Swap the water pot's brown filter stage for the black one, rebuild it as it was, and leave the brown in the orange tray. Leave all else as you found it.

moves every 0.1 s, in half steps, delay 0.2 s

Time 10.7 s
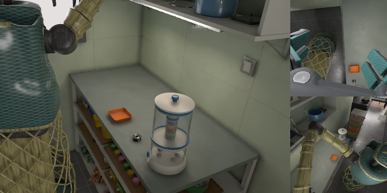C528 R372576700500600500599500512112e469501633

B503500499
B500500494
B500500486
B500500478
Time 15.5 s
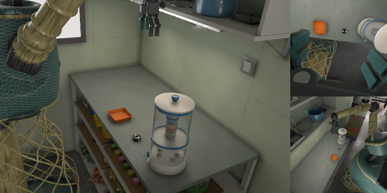C528 R509575562500600500534500406112e465501452

hold
hold
hold
hold
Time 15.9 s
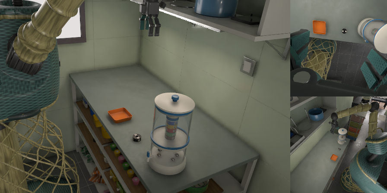C528 R509575562500600500534500406112e465501452

hold
R500500500
R506502494500502500500
R515504483500506500500e505514484
R526508471502510500500e508524472
R538512458502512498500e510530463
R545516448502514498500e510536457
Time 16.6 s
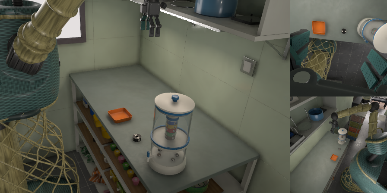C528 R510576560500600500532500405112e465502451

R549522439502518500500e511544449
R552528431502522500500e511552445
R556534421500524498500e509556441
R557538413500524498500e505560438
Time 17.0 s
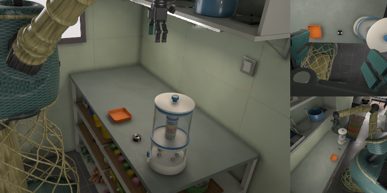C528 R520579550500600502521502402112e467510441

R555542409500526498500e503564438
R549548407500528500500e501566440
R545552407498526500500e497566442
R539552412498526500500e495562446
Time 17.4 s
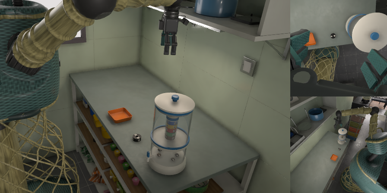C528 R532588531501600503503503400112e469524428

R534552416498524500500e493560450
R526548423496522500500e490552456
R520544433496520500500e490546464
R515536445498516500500e490540470
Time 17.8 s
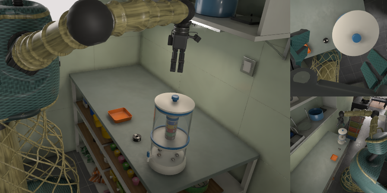C528 R541599511501600502483502401112e467538416

R510528457498512500500e493532476
R504520470498508500500e495520486
R503510486498504500500e498508494
hold
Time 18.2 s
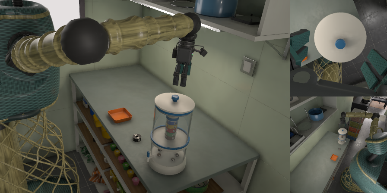C528 R545608499500600501471501404112e465547409

hold
R498498502
hold
hold
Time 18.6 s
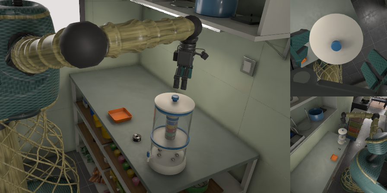C528 R545609497500600500469500405112e465548408

hold
R498498504
hold
hold
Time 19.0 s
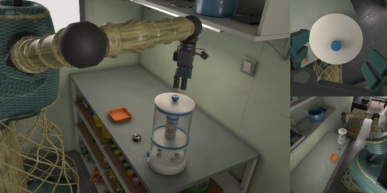C528 R545609496500600500469500405112e465548408

hold
R486518505500500500460
R476540507500500500460
R476560507500500500460
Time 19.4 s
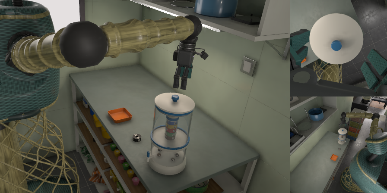C528 R545609497500600500469500405112e465548408

R482570505500500500460e504526492
R490562503500500500477e506524494
R496542502e506516498
R498520502
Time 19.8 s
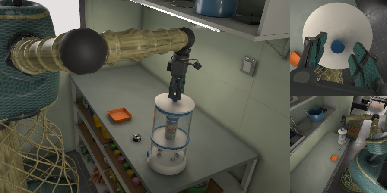C528 R541623498500600500469500405054e465552406

hold
hold
R498498502500500500460
R500498500500500500460
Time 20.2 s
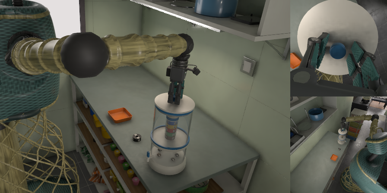C528 R541627498500600500469500405050e466554406

R500498500500500500461
hold
hold
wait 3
R498476502
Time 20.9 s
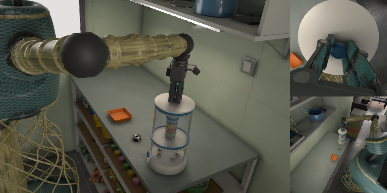C528 R541627498500600500469500405028e466554406

R498452506
R493440518
R488446535
R479466559e518470531
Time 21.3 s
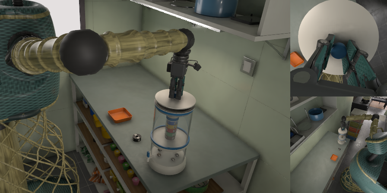C528 R541620499500600500469500405028e465552406

R472490582e528468543
R467504598e537462556
R464508606e539460564
R462508608e540462568
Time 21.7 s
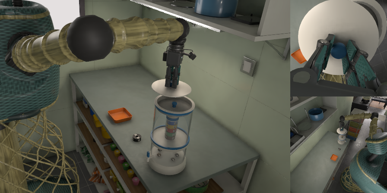C528 R536615512500600500469500405028e469545412

R462510608e540462574
R468518608e544466580
R476530605e547476584
R485548599e549488586
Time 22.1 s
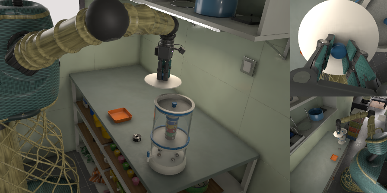C528 R528617535500600499469499405028e477536428

R495564592e551500585
R506574584e551510583
R516580577e551520585
R526582575e551528583
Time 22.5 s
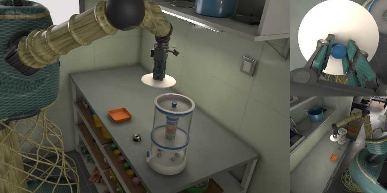C528 R526628556500600499469499405028e488532447

R534582572e549534584
R538582570e544540582
R540580568e540544582
R544578566e538548580
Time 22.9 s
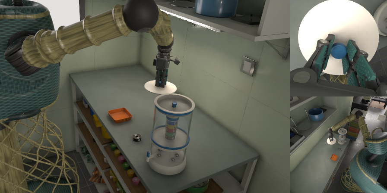C528 R532646572499600499469499405028e499538466

R546578566e534552580
R550580565e530554579
R555578563e528560577
R563574559e524564573
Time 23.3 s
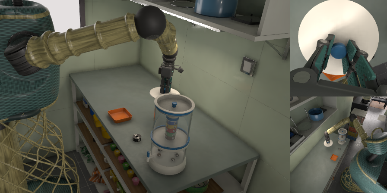C528 R541663586499600499469499405028e507548484

R567574555e520568569
R569574552e516570569
R569572550e514576571
R567576549e510582572
